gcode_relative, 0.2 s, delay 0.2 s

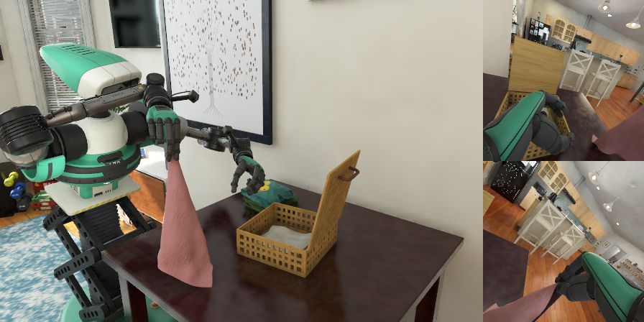R 559 -68 1081, 30 -25 -92, 84 -40 38, 0, tips 16 40 125, 24 51 126, 6 47 126, -11 43 56, -22 42 51. L 570 168 916, 21 -82 -53, -98 -15 -15, 36, tips 15 -21 124, 24 -72 125, 7 -72 125, -10 -40 66, -22 -39 60. Camera 1264 -603 1352, -63 71 -32, 75 66 -3

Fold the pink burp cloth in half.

T1 G91 G1 X0.6 Y6.7 Z12.3 A-0.4 B0.7 C-3.6 S0.6
T2 G91 G1 X-1.7 Y-2.7 Z-0.4 A-1.4 B-0.2 C0.9 S36.3
